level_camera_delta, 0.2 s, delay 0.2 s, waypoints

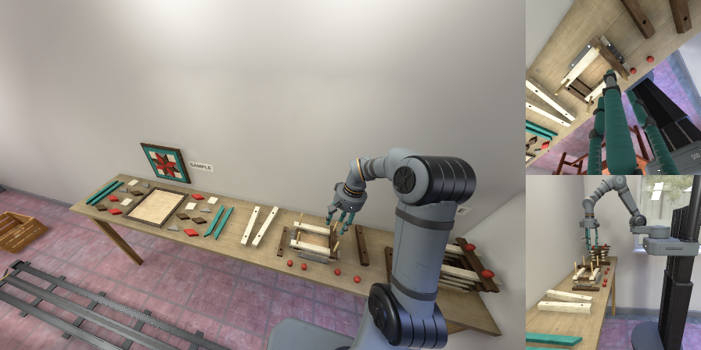R 316 638 443, 0 100 0, 96 0 -27, 57. Base. Camera 868, 0 64 77, 100 0 0

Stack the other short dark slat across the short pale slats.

R370516521499500500500 B500500500
